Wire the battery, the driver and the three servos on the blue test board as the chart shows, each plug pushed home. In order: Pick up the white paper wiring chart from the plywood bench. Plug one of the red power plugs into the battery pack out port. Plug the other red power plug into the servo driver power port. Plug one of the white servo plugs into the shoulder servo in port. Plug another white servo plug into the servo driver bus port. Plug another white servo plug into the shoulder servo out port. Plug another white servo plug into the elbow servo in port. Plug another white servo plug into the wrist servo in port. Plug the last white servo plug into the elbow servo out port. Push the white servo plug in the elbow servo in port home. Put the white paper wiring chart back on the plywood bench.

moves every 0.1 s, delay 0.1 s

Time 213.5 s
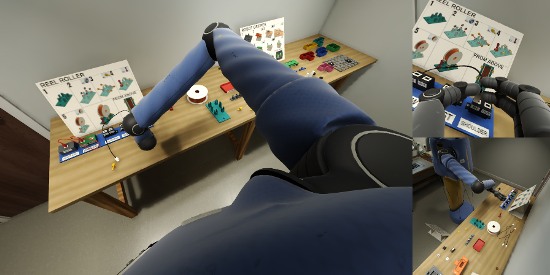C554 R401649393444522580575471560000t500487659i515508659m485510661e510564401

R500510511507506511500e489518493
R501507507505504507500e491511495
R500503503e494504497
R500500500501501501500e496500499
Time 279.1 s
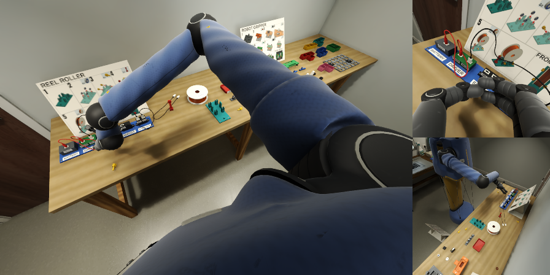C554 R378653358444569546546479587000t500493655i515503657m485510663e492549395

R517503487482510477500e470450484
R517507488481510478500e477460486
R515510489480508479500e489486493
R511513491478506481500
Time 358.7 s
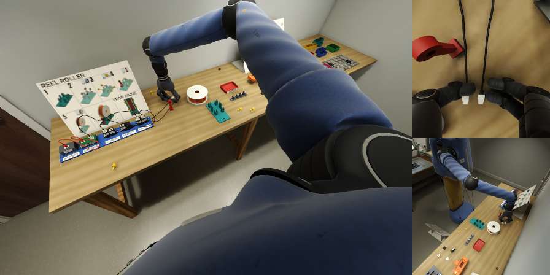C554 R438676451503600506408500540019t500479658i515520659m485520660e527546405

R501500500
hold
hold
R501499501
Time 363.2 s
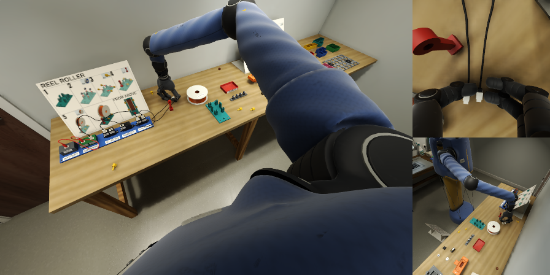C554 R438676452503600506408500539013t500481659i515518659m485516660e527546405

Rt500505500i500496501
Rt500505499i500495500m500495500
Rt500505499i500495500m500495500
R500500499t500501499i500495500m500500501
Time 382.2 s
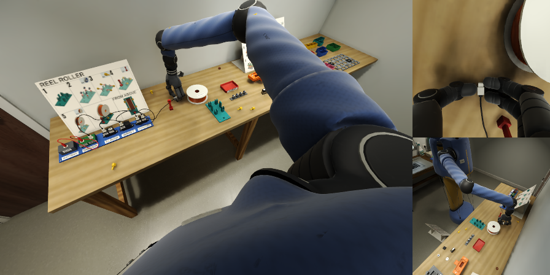C554 R446674455497600494574498432011t500481658i515512659m485517660e536549406

Ri500496501
Rt500501501i500501501m500499500
Rt500503499i500501500m500498499
Rt500504499i500500499m500497499
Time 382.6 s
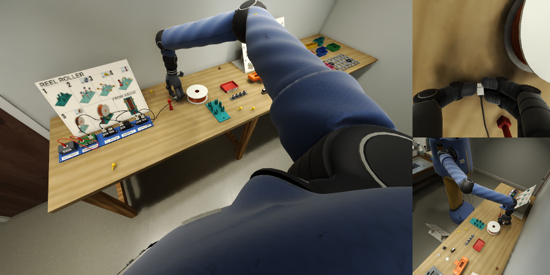C554 R446674455496600494574498432010t500481658i515509659m485517660e537549406

Ri500499499m500497499
Ri500498500
hold
hold
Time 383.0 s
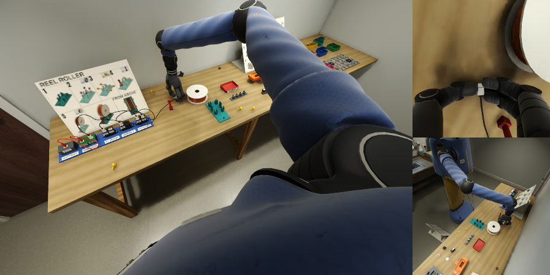C554 R446674455496600494574498432007t500483658i515509659m485515660e537550406

R500497498t500503499
R499494498
R498486496502501498500i500498499m500498499
R497476493504503495500i500497498
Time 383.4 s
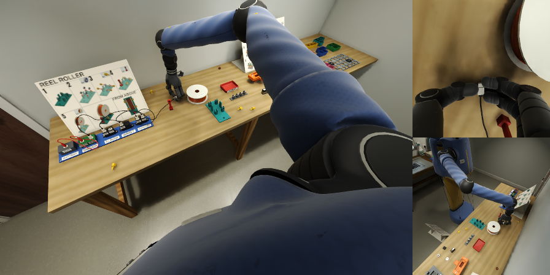C554 R446673455497600494574498432006t500484658i515510660m485514659e537549406

R495465489507503493500m500498499e486471498
R494457485509504491500e477455495
R494452481509507490500t500503499i500496498e470448492
R496452478509509489500e466447488
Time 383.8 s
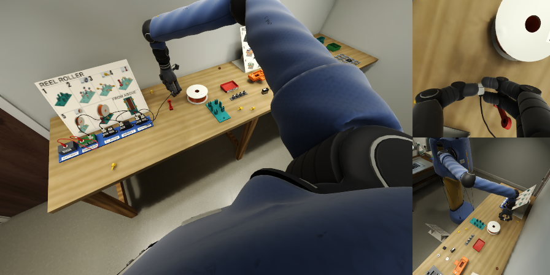C554 R444658450507600505569499428006t500484658i515509660m485514659e533535405

R499454476508511490500t500504498i500495498m500497499e469453487
R505460472505514491500e474458486
R515469467503519494500t500505498i500494497m500496499e488465489
R525479461501523496500t500505498i500497499m500495498e501469491
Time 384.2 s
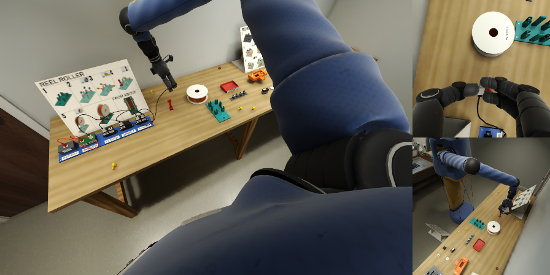C554 R447640440521597513554499416002t500485658i515506658m485514660e524513400

R533493458499527498500t500505498m500494498e517485498
R536503456498530500500t500505498i500498500m500493497e534508507
R536515452498532503500t500506497m500492496e550526513
R536524448498534506500i500498499m500491495e558531512
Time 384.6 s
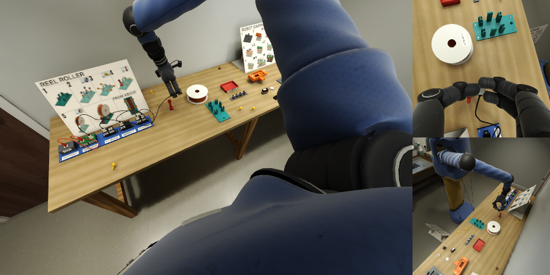C554 R461638422525597504516500401000t500486658i515503658m485514661e533506400

R530530444499534507500i500498499
R523533441500533508500m500490495
R513534441501531509500
R507535442502530509500i500499500e537535503
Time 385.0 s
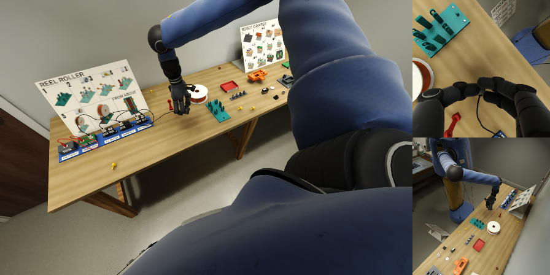C554 R472651399513599495468500405000t500487658i515502657m485515661e556518403

R499534446503526509500
R493532449504523509500
R492528459504518508500
R493524469504512506500
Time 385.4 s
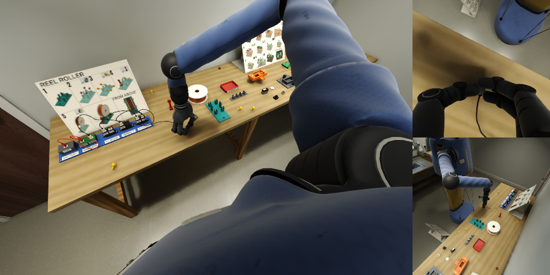C554 R471666377500600499436499423000t500487658i515502657m485514661e565532405

R495519481503507505500
R497514490502503503500
R500508495501500502500e504506500
R500504498
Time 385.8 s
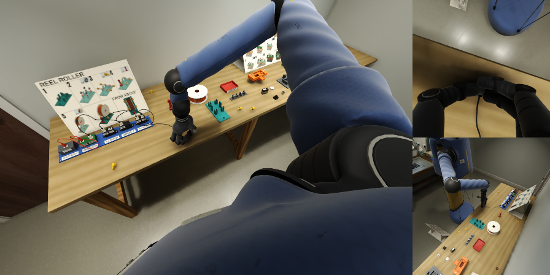C554 R470673371494600503429498429000t500486658i515502657m485514660e564540406

hold
hold
hold
R500500499t500508497i500498499m500489495
R500499498t500508496i500497498m500490495
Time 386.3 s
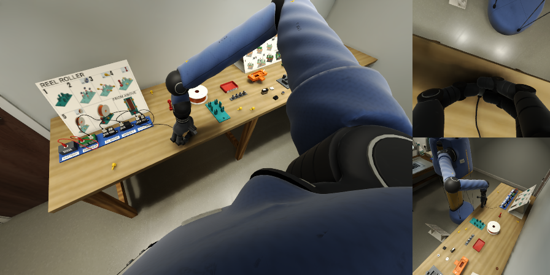C554 R470674371493600504430498429000t500486658i515501657m485514660e564541406

Rt500503499i500499500m500496499
R499499499t500499500i500502500m500501500
Rt500497500i500503501m500502500
Rt500496500i500505500m500504500
Rt500495500i500505500m500505500
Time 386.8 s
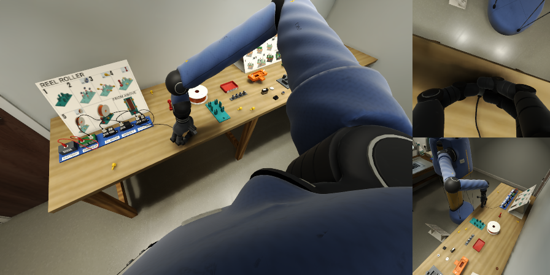C554 R470674371493600503430498429000t500485658i515502657m485514660e564541406

Rt500493500i500515501m500507500
Rt500495500i500515502m500503500
Ri500512502
Ri500506502
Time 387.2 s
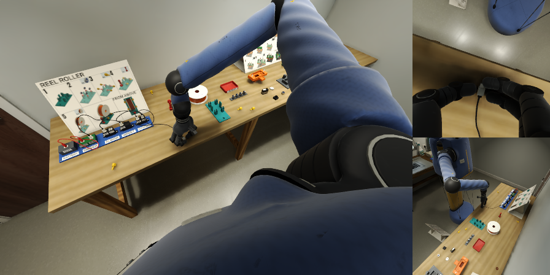C554 R470674371493600503430498429017t500478658i515514658m485521660e564541406

hold
hold
R500498499
R500495498i500501500
R500490498
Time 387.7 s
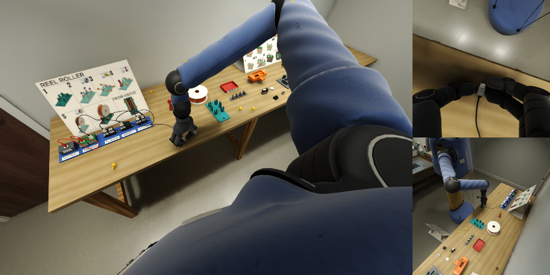C554 R470674371493600503430498429020t500477658i515520660m485520660e564541406

R499484499
R499480499
R500486498
hold
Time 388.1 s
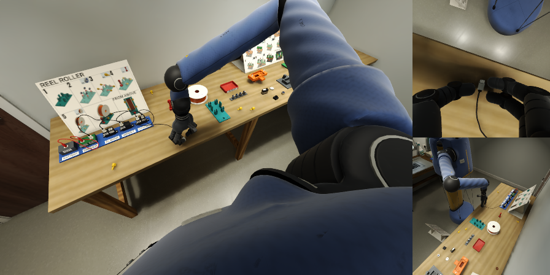C554 R470668371493600504430498429021t500477658i515521660m485520660e565537406

R499498499
hold
hold
hold
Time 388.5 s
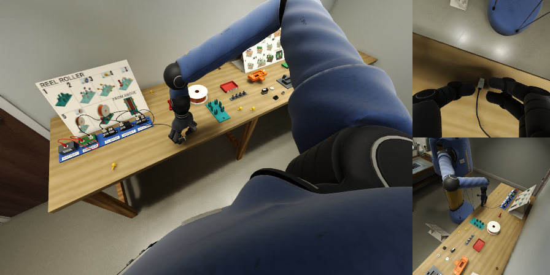C554 R470667371493600503430498429021t500477658i515521660m485520660e565536406

R500498498500495499500
R500497499501487499500
R499495500501473498500e498493499
R499494500501461497500e496490499
